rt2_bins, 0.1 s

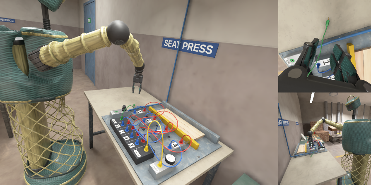R 729 -123 192, -1 -2 -100, 95 -33 0, 42. Base. Camera 369 -1215 649, 31 87 -38, 95 -28 12

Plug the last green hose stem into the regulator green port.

0 129 131 109 128 128 128 159 128 128 128
